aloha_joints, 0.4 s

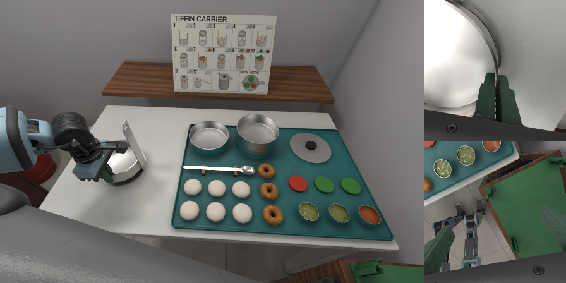R joints 10 121 24 126 119 -79 43, 368 -342 318, 0 -1 -100, 0 -100 1, 110. L joints 90 80 -89 117 -105 71 -38, 376 413 52, 0 0 -100, -98 -22 0, 4. Torso joints 428. Base. Head 16 49. Camera 178 21 573, 63 18 -76, 27 -96 0
[1.570, 1.401, -1.561, 2.051, -1.830, 1.242, -0.660, 0.03, 0.182, 2.117, 0.419, 2.196, 2.075, -1.373, 0.756, 1.00, 0.428, 0.000, 0.000, 0.000, 0.275, 0.863]

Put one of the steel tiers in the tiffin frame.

[1.542, 1.389, -1.571, 2.036, -1.858, 1.209, -0.652, 0.00, 0.182, 2.117, 0.419, 2.196, 2.075, -1.373, 0.756, 1.00, 0.428, 0.000, 0.000, 0.000, 0.274, 0.863]
